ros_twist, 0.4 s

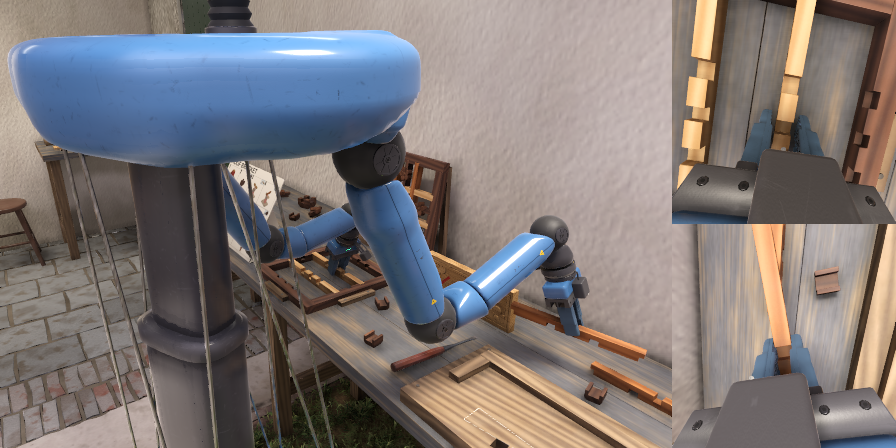R 463 -525 111, 5 -34 -94, -98 17 -12, 18. L 618 170 19, 16 35 -92, 91 -42 -1, 28. Base. Camera -597 -564 714, 80 48 -36, 51 -86 -1

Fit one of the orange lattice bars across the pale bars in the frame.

right_twist: {linear: {x: -0.117, y: 0.199, z: 0.034}, angular: {x: 0.09, y: -0.22, z: 0.61}}
right_gripper: {position: 0.000}
left_twist: {linear: {x: -0.035, y: 0.029, z: 0.136}, angular: {x: -0.10, y: -0.05, z: 0.09}}
left_gripper: {position: 0.066}
cmd_vel: {linear: {x: 0.000, y: 0.000}, angular: {z: 0.000}}
